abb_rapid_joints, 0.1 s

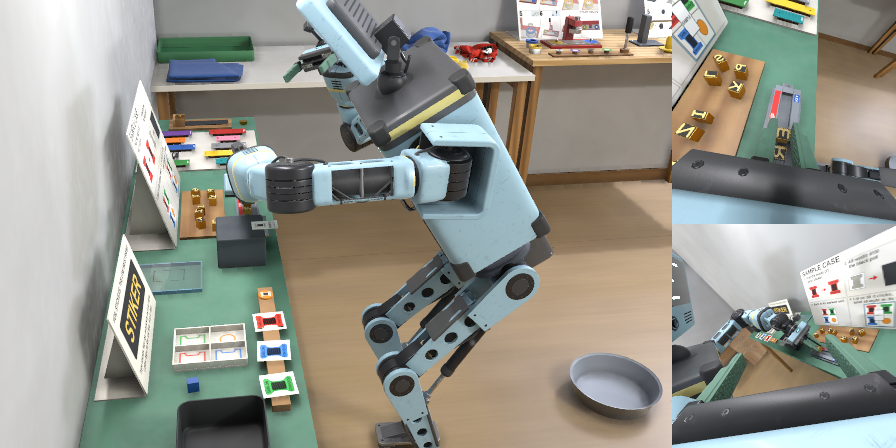R joints 37 49 62 140 -54 85 18, 301 -318 1121, 55 81 -22, 72 -59 -36, 110. L joints 126 16 -106 99 -77 29 -16, 474 -123 855, 0 -73 -69, -100 0 0, 19. Torso joints 333. Base. Camera 529 1625 1672, -14 -88 -46, -99 15 2
T_ROB_R: MoveAbsJ [37.2,49.3,61.7,139.7,-54.2,85.2,18.0], vmax, fine, tool0;
T_ROB_R: g_MoveTo 110.0;
T_ROB_L: MoveAbsJ [125.9,16.3,-106.0,99.2,-76.7,28.7,-15.8], vmax, fine, tool0;
T_ROB_L: g_MoveTo 19.2;
Set_torso [332.8];
Set_base [0.0,0.0,0.0];

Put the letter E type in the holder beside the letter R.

T_ROB_L: MoveAbsJ [126.0,16.8,-106.8,99.9,-77.8,27.9,-14.7], vmax, fine, tool0;
T_ROB_L: g_MoveTo 0.0;
Set_base [0.0,0.1,0.0];
